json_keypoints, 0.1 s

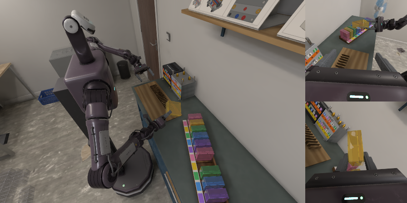R 430 -123 224, 85 52 0, 31 -51 80, 41. L 384 247 300, 32 -86 -41, -94 -35 0, 110. Base. Camera 225 -732 943, 13 72 -68, 96 -27 -10
{"right": {"points": [327.7, -185.7, 223.7, 420.8, -107.6, 199.6, 439.6, -139.0, 248.9]}, "left": {"points": [345.6, 349.9, 348.9, 322.6, 224.8, 299.5, 444.6, 269.7, 300.0]}, "base": [0.0, 0.0, 0.000]}

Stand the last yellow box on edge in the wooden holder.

{"right": {"points": [327.8, -212.2, 236.1, 431.1, -150.8, 208.3, 448.5, -189.4, 247.0]}, "left": {"points": [345.7, 352.7, 349.1, 322.6, 227.6, 299.8, 444.6, 272.3, 300.3]}, "base": [-0.1, 0.0, 0.000]}
